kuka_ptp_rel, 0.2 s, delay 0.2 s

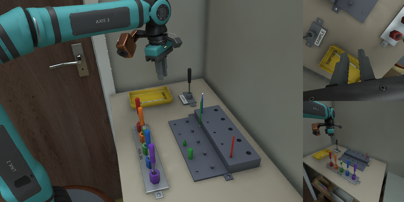R joints -24 -9 104 -4 83 -112, 533 197 183, 5 -5 -100, -69 -72 0, 18. Camera 363 -569 597, 13 82 -56, 97 -21 -8

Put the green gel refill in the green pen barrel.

PTP_REL {A1 3.09, A2 1.12, A3 -0.98, A4 0.81, A5 0.18, A6 4.88}
